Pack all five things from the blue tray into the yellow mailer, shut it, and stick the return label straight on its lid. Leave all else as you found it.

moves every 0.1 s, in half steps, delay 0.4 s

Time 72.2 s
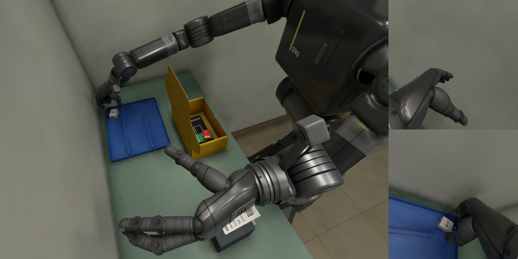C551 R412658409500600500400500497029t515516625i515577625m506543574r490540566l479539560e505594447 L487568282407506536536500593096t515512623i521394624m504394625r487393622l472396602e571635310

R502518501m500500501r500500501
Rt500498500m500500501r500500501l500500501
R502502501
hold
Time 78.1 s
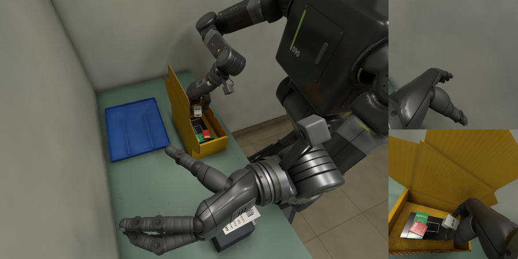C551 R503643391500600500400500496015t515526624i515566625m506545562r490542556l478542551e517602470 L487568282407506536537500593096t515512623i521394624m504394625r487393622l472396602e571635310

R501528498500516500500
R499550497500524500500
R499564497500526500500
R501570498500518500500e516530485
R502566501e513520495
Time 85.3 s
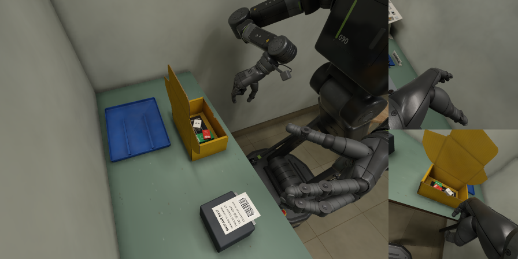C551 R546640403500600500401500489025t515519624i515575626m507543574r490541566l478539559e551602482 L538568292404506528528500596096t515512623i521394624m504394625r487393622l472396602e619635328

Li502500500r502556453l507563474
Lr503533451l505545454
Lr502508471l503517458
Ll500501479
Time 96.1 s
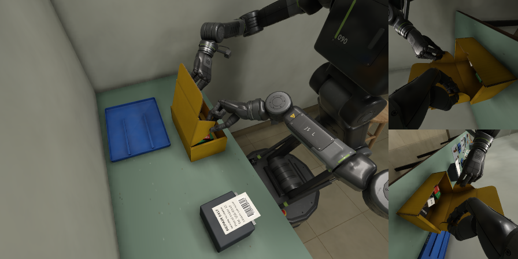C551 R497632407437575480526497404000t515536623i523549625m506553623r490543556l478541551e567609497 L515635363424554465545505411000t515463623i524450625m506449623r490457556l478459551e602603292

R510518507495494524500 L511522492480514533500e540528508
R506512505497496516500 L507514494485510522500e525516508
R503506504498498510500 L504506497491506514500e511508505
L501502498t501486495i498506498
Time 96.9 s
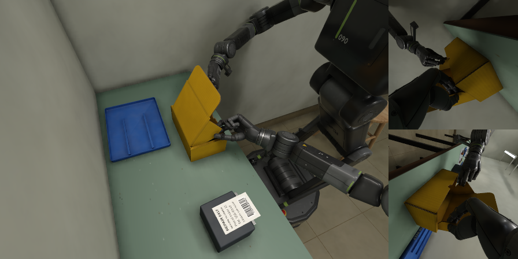C551 R501639410415542467536499407000t515537624i523550625m506552623r490543556l478541551e580610508 L519642362403497478523499403000t515463623i524450624m506449623r490457556l478459551e622619294

Re515524487
Re526540477
Re533548469
R500498500e533550463
Rt503514495i497489496e527542466
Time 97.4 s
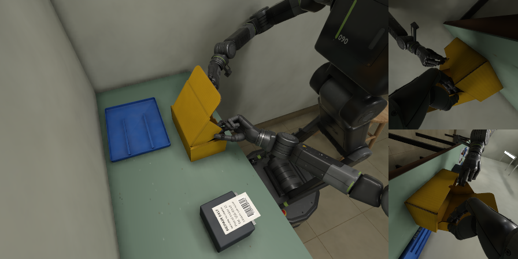C551 R501639410415542467536499407000t515537624i523550625m506552623r490543556l478541551e581612507 L519642362403496478522499403000t515463623i524449625m506448624r490457556l478459551e622619294

hold
hold
hold
Rt502508498i499494498m500498499
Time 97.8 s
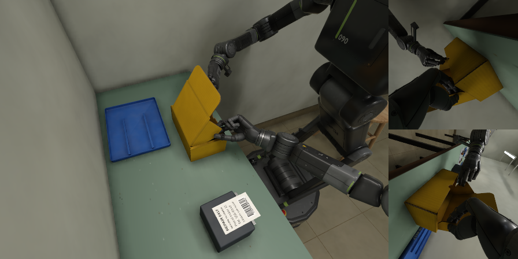C551 R501639410416542467536499407000t515537624i523550625m506552623r490543556l478541551e587621501 L519642362403496478522499403000t515463623i524449625m506448624r490457556l478459551e622619294

Rt500501500i500499500m500499500
Rt500499500i500501500m500501500
Rt500499500i500505501m500502500
Rt500498500m500503500
Rt500498499i499501499m500503500
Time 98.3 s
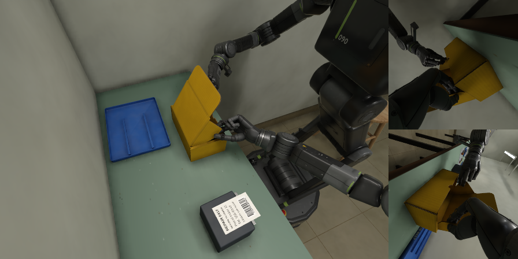C551 R501638410415542467536499407000t515537624i523550626m506552623r490543556l478541551e588622500 L519642362403496478522499403000t515463623i524449625m506448624r490457556l478459551e622619294

Rt500492500i501513499m500509501r500499502l500499502
Rt500487500i501522498m500514501r500498506l500499503
Rt500483501i501528497m500518502r500499504
Rt500484500i500521499m500518501r500498506l501499505
Rt500491500i500510501r500499505
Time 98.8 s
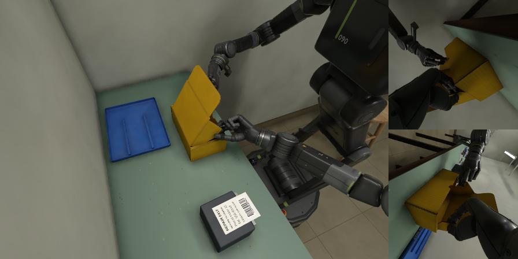C551 R501639410415542467536499407007t515533624i522552626m506556624r490543556l478541551e588622500 L519641362403496478522499403000t515463623i524449625m506448624r490457556l478459551e622619294

Rr500498503l500500503 Lt501488496i498506498m500503498
Rr500500502l500500502 Lt501490497i498505498
Lt502489496i498506498
Rr500500501 Lt502490497i499505498m499502499
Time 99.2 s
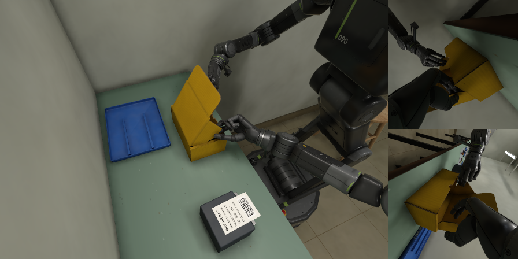C551 R501639410415542467536499407046t515516624i523579624m506576625r490541562l479540556e588622500 L519641362403496478522499403000t515463623i524449625m506448624r490457556l478459551e622619294

Rr500500501l500500501
hold
hold
R505496503
R513492504
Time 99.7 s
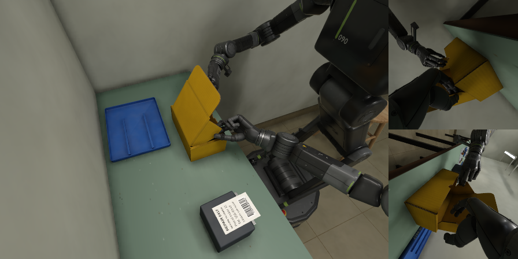C551 R501639410415542467536499407051t515514624i523580625m506579625r490540566l478540559e588622500 L519642362403496478522499403000t515463623i523450625m506448624r490457556l478459551e622619294

R524486509 Lt502489497
R534480512499500497500 Lt502487496i498506498m500503499
R540472508495502491500 Lt502490497i499505498m500502499
R540462499488508483500 Lt502488496i499506498m500503499
R536450486479514474500e523520484 Lt501490497
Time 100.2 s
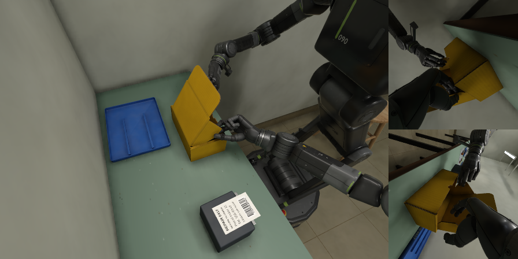C551 R502638411415542467536499407051t515514624i523580625m506579625r490540566l478540559e589621502 L519642362403496478522499403000t515463624i523450625m506448624r490457556l478459551e622619294

R528440474472518465500e517534464
R526432464469520459500e507544444
R524424458465522457500 Li498505498m500502499
R525420457463524456500
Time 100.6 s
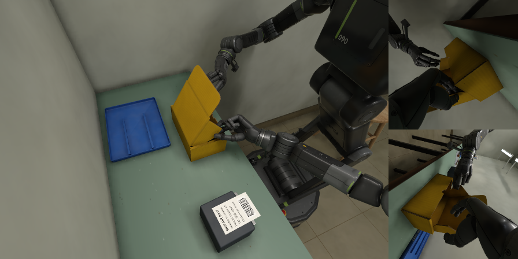C551 R510632412418546468532492406051t515514624i523580625m506579625r490540566l478540559e594621504 L519641362403496478523499403000t515463624i524449625m506448624r490457556l478459551e622619294

R521418457463524456500 Lt502487496i498506498
R514424460465522457500 Lt502489497i499505498
R506434463465522457500
R496446467465522457500e481524405 Lt502488496i498506497m500503498
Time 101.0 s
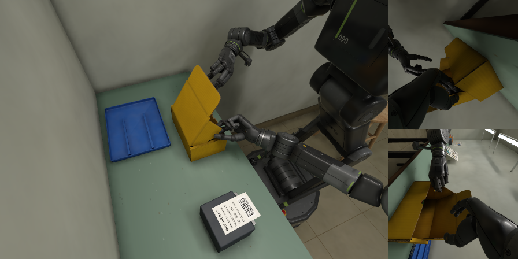C551 R515620405427560467514465407051t515514624i523580625m506579625r490540566l478540559e594630491 L519641362403496478523499403000t514463624i524450625m506449624r490457556l478459551e622619294

R487462472463524456500 Lt502486495i498507497m500504498
R480476477464522459500 Lt502485494i498508497
R476492480467520462500e498508453 Lt502490496i499506498m500502499
R475506483473514469500e498504481 Lt502489496m500503498
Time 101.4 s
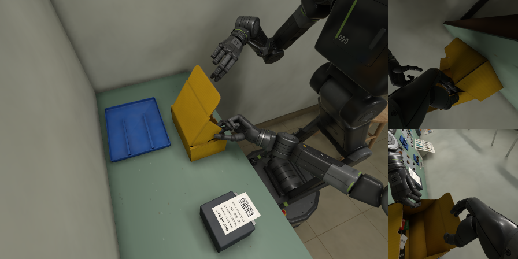C551 R518607398439570462491446416051t515514624i523580625m506579625r490540566l478540559e591634479 L519641362403496478522499403000t515463624i524450625m506448624r490457556l478459551e622619294

R477522487481510480500e504502502 Lt502487495i498508497m500504498
R486534491489506490500e513502519 Lt502485494i497508496m499505497
R501538498e524502534 L500500500m499504498
R514538507496500503500
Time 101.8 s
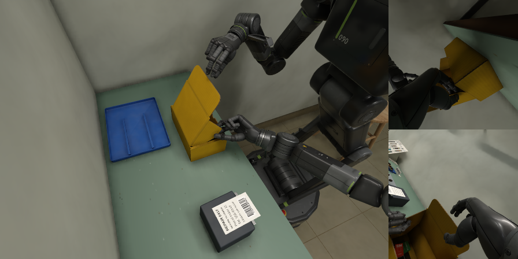C551 R515603392455575452460434436051t515514624i523580625m506579625r490540566l478540559e589637463 L519641362403496478522499403000t515463624i524449625m506448624r490457556l478459551e622619294

R526536510496500505500 Lt502490497i499505498m500502499
R532538513494500504500
R530542512494500504500i501497500 Li499506498
R524548509496500505500i501495500
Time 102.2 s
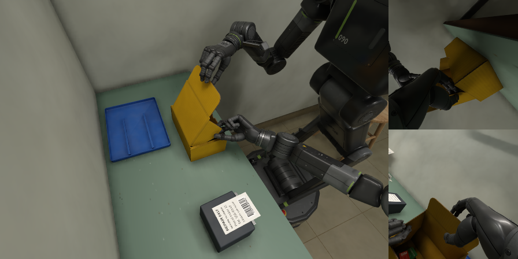C551 R513609391458574448454433442051t515514624i523580625m506579625r490540566l478540559e593638468 L519642362403496478522499403000t514462623i523449625m506449624r490457556l478459551e622619294

R517554506496500505500i501493500
R508558502496500505500i500492500
R501556498496498505500i500492500m500499500 Lt499491497i498507497
R493554497496498505500i499493500
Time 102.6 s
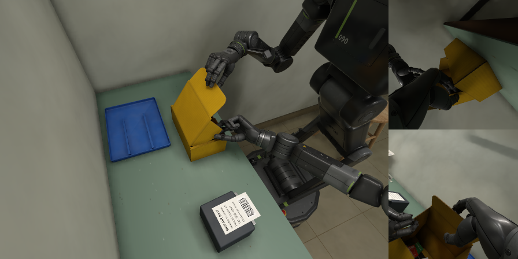C551 R518616393455570445456429446053t515514624i524584625m506580625r490540566l478540559e604639473 L520642362403497478522499403000t516462624i524448625m506448624r490457556l478459551e623619294

R487550494496498505500m500498500
R481546493496500503500
R478542490496500503500i500502500m500496500
R477534489496500503500i500504500 Lt498491497
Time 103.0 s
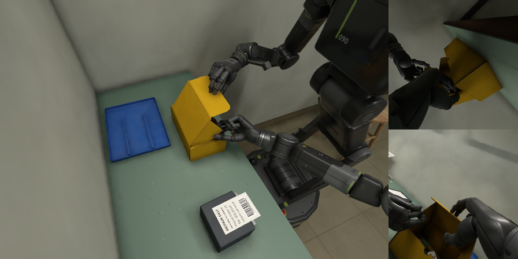C551 R520625393453566442459425448051t515514624i524579625m506581625r490540566l478540559e609638480 L519642362403496478523499403000t517462624i524449625m506448624r490457556l478459551e622619294

R480526491497500501500m500495500e475492510
R485516495m499495500e482496505
R490510498500500500500i500501500e491500500
Re496500500
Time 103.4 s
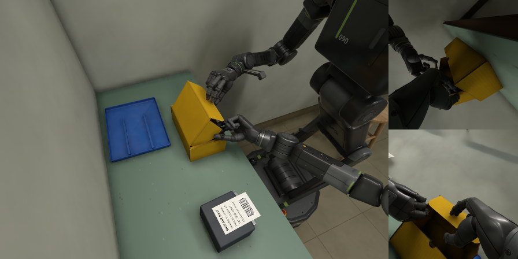C551 R517632392451563439461422451050t515514624i524575625m507582625r490540566l478540559e606636483 L519642362403496478523499403000t517462624i523449625m506448624r490457556l478459551e622619294

hold
hold
R502496501m499499501 Lt499493497i499505498m500502499
R507490503501500498500m499500501 Lt500497499i500502499m500501499
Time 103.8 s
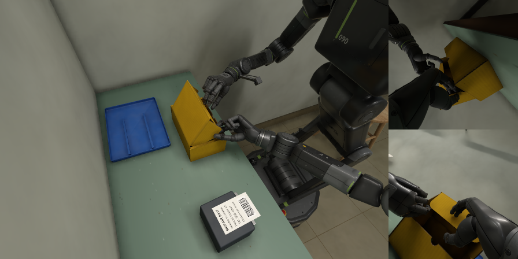C551 R515635391450561438462421453050t515514624i524579625m506578625r490540566l478540559e603635485 L519641362403496478523499403000t516462624i523449625m506448624r490457556l478459551e622619294

R511484505 Lt500501500i500499500m500499500
R511480505m500502500 Lt500501500
R509480504 Lt500501500i500498500m500498500
R505484503 L502498501t501502500i500497500m500497500
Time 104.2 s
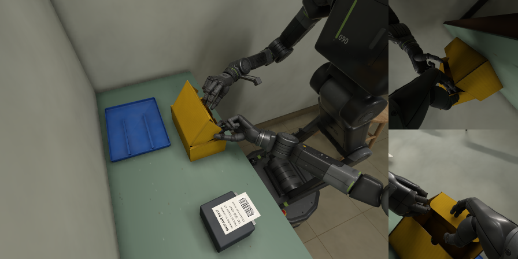C551 R515635391450561438462421452049t515514624i524579625m506577625r490540566l478540559e603635485 L519641362403496478522499403000t515463624i523449625m506448624r490457556l478459551e622619294

R504492502m500501500 L510498502t501505500i500493500m500493500r500500501l500500501
R500494500 L520498505t500508500i500489500m500491501r500500503l500501503
R500498500 L534498507504498497500t500506500m500492501r500501504
L546492511507498494500t499502500r500502507l501502506
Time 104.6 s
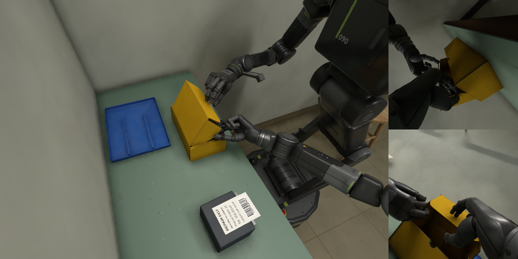C551 R517631392450561438462421452050t515514624i524579625m506579625r490540566l478540559e606636484 L519642362403496478522499403003t515465624i523448625m506447624r490457556l478459551e622619294

L552476516517494488500r500501504l500501504
Rm501499500 L550458521525490481500r500500504l500500503
Rm501498500 L534440525533484472500r500500502l500500502e491494496
L516432527541484466500r500500502e466490502
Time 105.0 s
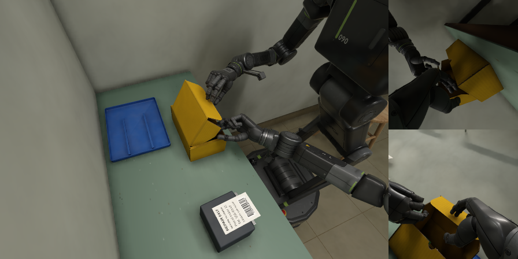C551 R518630392450561438461421452051t515514624i524579625m506581625r490540566l478540559e607636483 L524641363403498477523500403020t515472624i523437625m506437625r490458559l478460554e626620293

L493426530542484463500r500500502e439486511
Rm500498500 L470424526542484458500r500500502l501500501e421482518
L447424523540486457500r500501501e402470524
Rm499497500 L430428517541488455500e396458523
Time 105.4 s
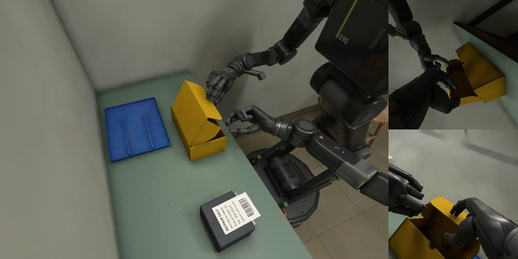C551 R518630392450561438462421452051t515514624i524579625m507581625r490540566l478540559e607636483 L532635367405512472529510405020t515471624i524436625m506436625r490459564l478460558e628620292

L409436510541490455500e399444521
L395448501541494455500e410436517
L388470489542498458500
Rm500497499 L390496481544504459500
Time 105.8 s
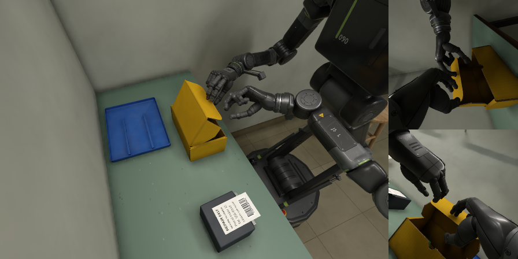C551 R518630392450561438462421452051t515514624i524579625m507580626r490540566l478540559e607636483 L528622372415544470544526414020t515471624i524436625m506436625r490459566l479461559e614616295

L401532475548506461500
L419560475548506465500
L448574480540504472500
Rm499498500 L473572487530504483500
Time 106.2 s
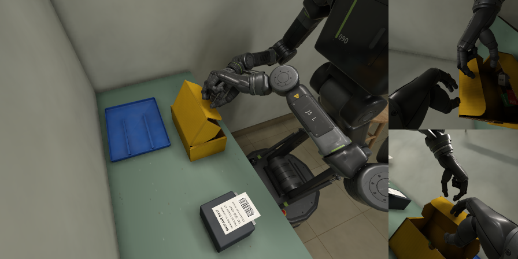C551 R518630392451561438462421452050t515514624i524579625m506580626r490540566l478540559e607636483 L507613372437576485558533425020t515471624i524436625m506436625r490460566l479461559e594602299

Rm499499500 L497556496518502491500
L512542503
L515526505
L513518504
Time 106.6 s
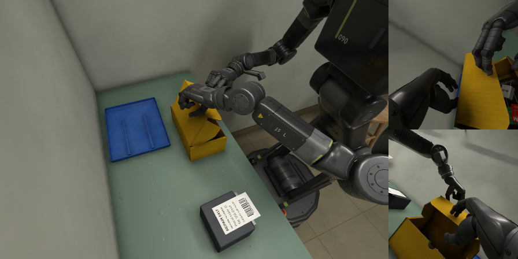C551 R517630392450561438462421452050t515514624i524579625m507579625r490540566l478540559e607636483 L494623370454588508563539433020t515471624i524436625m506436625r490460566l479461559e591599300

Rm500501501
Rm500502501 Lt502500500
L503504499t502500501
Rm500503501
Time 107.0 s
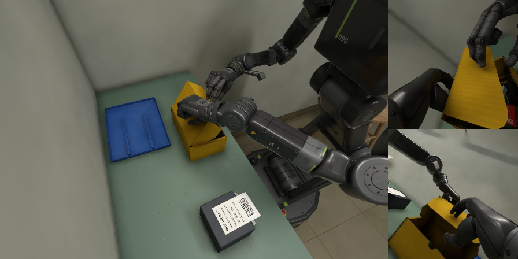C551 R518630392451561438461421452049t515514624i524579625m506577625r490540566l478540559e607636483 L495631370458589516564542435020t514471624i524436625m506436625r490460566l479461559e593602301

Rm500503501
R503508499m500503501 L504504502
R508526502 L505504503t502501500
R510538502m500502500 L509506504
R506538501m500501500 L509504504t502501500
R503532499m500499500 L508504502t502501500
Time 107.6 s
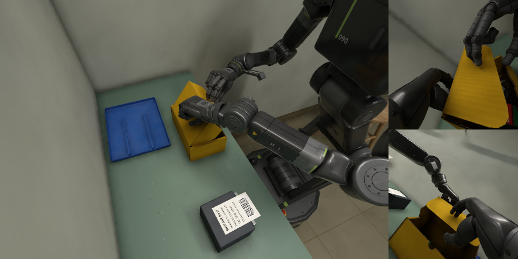C551 R518630392450561438461421452050t515514624i524579625m506578625r490540566l478540559e607636483 L495632370458589516564542435019t514470625i524436625m506436625r490460566l479461559e593602300

R501530498m500498500 L508504502
R500528500m500497500 L508506502
R502526501m500497500 L509506504
R504524502m500497500 L510506502t503503500
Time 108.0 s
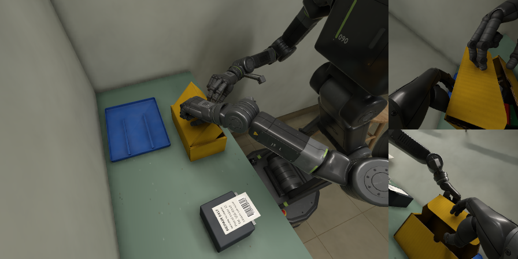C551 R519636393450561438462421453052t515514624i524579625m506582625r490540566l478540559e607634488 L496633371458589515564542435019t515470625i524436625m506436625r490460566l479461559e594604300

R505524503 L510506502
R505524503 L510508502t504503501
R508524502m499499501 L510508502t504504501
R506524501 L510508502t505504501
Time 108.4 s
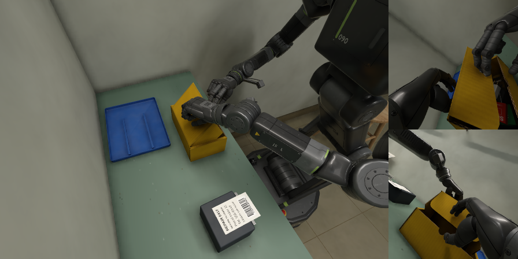C551 R519641393450561438462421452051t515514624i524579625m507580625r490540566l478540559e602630494 L498634371457589515564542435018t514469624i524436625m506436625r490460566l479461559e595605300

R506520501m499500501 L510508502t505504501
R505520503 L510508502
R505520503m500502500 L510510502t505505501
R509516504 L510510502
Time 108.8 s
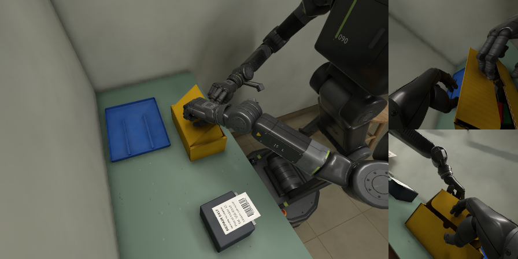C551 R521645393450561438462421452050t515514624i524579625m507578625r490540566l478540559e599627497 L499635372457589515564542435018t514469624i524436625m506436625r490460566l479461559e596606300

R517502506e508496511 L508510502t506505502
R528490511m499503500e525500512 L510512502
R536482513e540502514 L512516503t506506502
R538478514m500501500e548502512 L513520504
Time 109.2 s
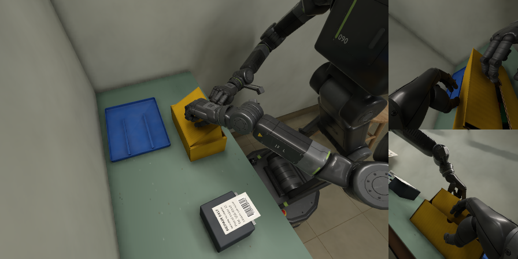C551 R522650394450561438462421452050t515514624i524579625m506578626r490540566l478540559e596625499 L500636372457589515564542435018t514469624i524436625m506436625r490460566l479461559e597607300

R534474512e549504508 L513522504t506507501
R527478508e540504504 L512524503t507507501
Re521504501 L508524502
R504494500 L506518501
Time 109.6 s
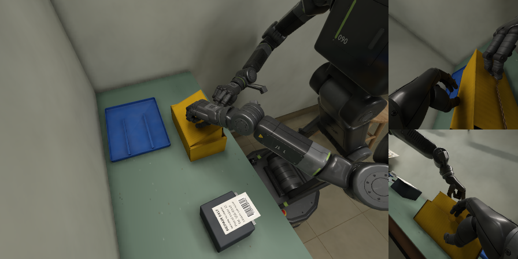C551 R527649396451561439461421452051t515514624i524579625m506580625r490540566l478540559e602625502 L501638373457589515564542435018t514469624i524436625m506436625r490460566l479461559e598608301

L504516500t503505501
Lt502505501
L503510499
Lt501504501
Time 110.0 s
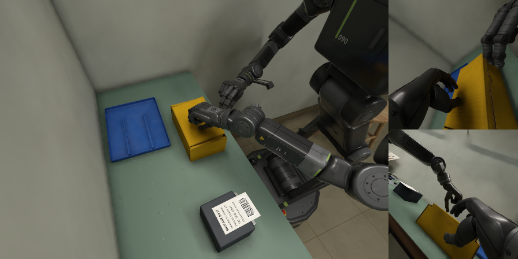C551 R531646398451561439461421452051t515514624i524579625m506580625r490540566l478540559e607625503 L503641373457589516564542435020t517471625i524436625m506436625r490460566l479461559e599610301

Lt500504501
L501504498
Lt499504500
hold
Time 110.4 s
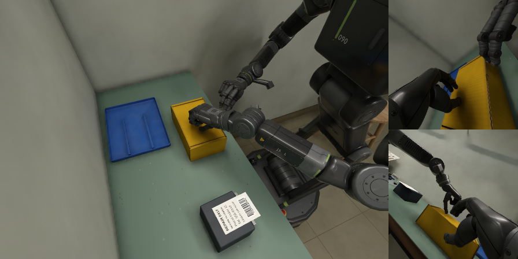C551 R531645398451561438461421452051t515514624i524579625m506580625r490540566l478540559e607625502 L503643374457589516564542435021t518472625i524436625m506436625r490460566l479461559e599611301

Lt499503500
Lt499503501
R501500498
R499500497 Lt498502501
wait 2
Lt498502500
hold
Rt500503500i500497500m500497500 Lt498504500i500498500m500498500
